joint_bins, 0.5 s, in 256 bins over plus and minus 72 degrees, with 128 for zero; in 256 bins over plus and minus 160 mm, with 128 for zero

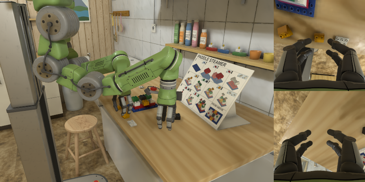R joints 24 -19 72 64 110 160 31, 434 -360 956, 0 0 -100, 59 81 0, 43, tips 18 -30 146, 18 29 147, -18 29 146, -18 -29 147. L joints -52 -25 73 61 127 139 -74, 315 -100 906, 0 0 -100, 30 -95 0, 42, tips 19 29 147, 18 -29 147, -18 -29 147, -18 29 146. Torso joints 747. Base. Camera 132 -988 1360, 26 89 -36, 96 -29 -2

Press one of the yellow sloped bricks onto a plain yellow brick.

128 128 128 128 128 128 128 86 128 128 128 128 128 128 128 128 128 128 128 128 128 129 125 129 130 125 130 84 128 127 128 128 129 128 128 129 128 128 127 128 128 128 128 128
